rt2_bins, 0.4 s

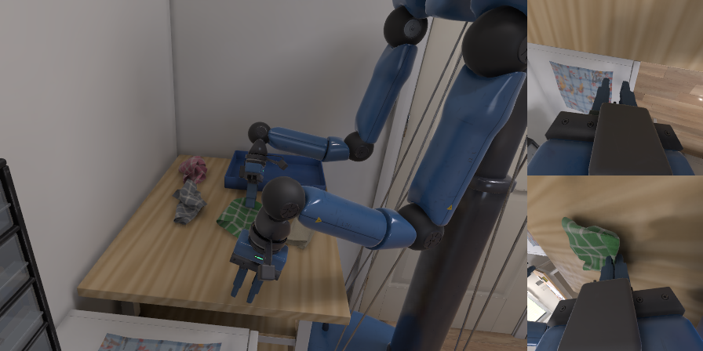R 481 -102 26, 8 51 -85, -13 -84 -52, 6. L 484 313 74, 26 0 -96, -95 18 -26, 22. Base. Camera 480 828 583, -3 -90 -44, -100 0 6

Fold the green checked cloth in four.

0 126 116 127 129 127 128 239 128 128 128 128 128 128 195 128 128 128
